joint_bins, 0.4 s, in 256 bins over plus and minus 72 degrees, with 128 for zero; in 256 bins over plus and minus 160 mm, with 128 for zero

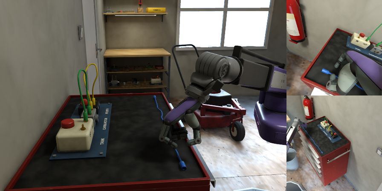R joints -62 104 197 -8 -73 50, 411 679 40, -25 24 -94, 93 33 -16, 8, tips 18 29 104, 18 67 105, 6 36 86, -9 32 79, -19 33 71. Torso joints 536. Camera 334 1229 363, 30 -90 -31, -95 -32 -1

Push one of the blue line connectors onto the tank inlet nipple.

125 124 137 124 130 132 22 128 128 128 128 128 128 128 128 128 128 128 128 128 128 128 128
